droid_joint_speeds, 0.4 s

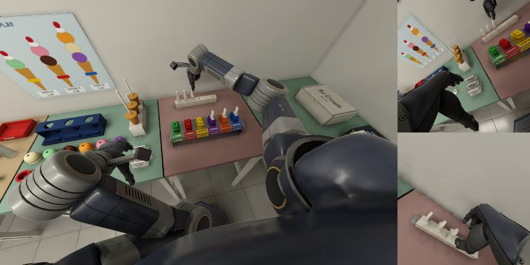R joints 25 81 -76 50 54 -64 35, 723 -223 958, -1 -1 -100, 99 -14 -1, 24, tips 15 19 124, 15 74 126, 6 44 74, -10 40 66, -22 39 60. L joints -78 49 48 142 -60 -115 -28, 327 117 1025, 0 0 -100, -100 0 0, 96, tips 15 12 123, 21 -106 124, 4 -106 125, -13 -107 122, -28 -104 102. Torso joints 570. Base. Camera 101 -27 1421, 54 -21 -82, -36 -93 0

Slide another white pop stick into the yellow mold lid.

[0.00, -0.02, -0.01, 0.01, -0.02, 0.02, 0.00, 0.77, 0.000, 0.006, 0.000, 0.001, -0.008, 0.000, 0.000, 0.000, 0.000, 0.000, 0.000, 0.000, 0.000, 0.000, 0.000, 0.00, 0.00, 0.00, 0.00, 0.00, 0.00, 0.00, 0.00, 0.000, 0.000, 0.000, 0.000, 0.000, 0.000, 0.000, 0.000, 0.000, 0.000, 0.000, 0.000, 0.000, 0.000, 0.000, 0.000, 0.000, 0.000, 0.000]
